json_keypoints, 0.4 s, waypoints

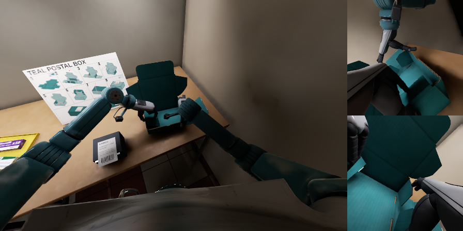R 500 -88 905, 10 0 -100, 99 -13 10, 96, tips 15 -36 106, 21 131 106, 4 131 108. L 487 76 908, 2 -10 -99, -19 98 -10, 33, tips 15 -6 124, 15 -65 125, 6 -44 70. Base. Head -6 54. Camera 119 -7 1416, 59 -6 -81, -10 -99 0
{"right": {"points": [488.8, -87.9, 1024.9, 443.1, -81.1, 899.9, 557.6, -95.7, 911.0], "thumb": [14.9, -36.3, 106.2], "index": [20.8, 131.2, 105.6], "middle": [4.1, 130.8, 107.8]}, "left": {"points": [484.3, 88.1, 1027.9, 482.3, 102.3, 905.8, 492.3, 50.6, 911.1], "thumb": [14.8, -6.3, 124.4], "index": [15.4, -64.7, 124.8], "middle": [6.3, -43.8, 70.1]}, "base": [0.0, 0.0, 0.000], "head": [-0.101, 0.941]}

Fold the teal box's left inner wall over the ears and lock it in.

{"right": {"points": [490.6, -87.2, 1019.1, 442.8, -81.2, 894.9, 557.5, -95.8, 904.2], "thumb": [15.2, -35.7, 106.7], "index": [21.8, 127.1, 108.6], "middle": [4.1, 130.2, 107.4]}, "left": {"points": [482.3, 91.6, 1026.1, 480.1, 107.8, 904.0, 490.4, 53.8, 909.2], "thumb": [14.8, -4.2, 124.3], "index": [15.4, -65.7, 124.8], "middle": [6.2, -43.9, 70.4]}}
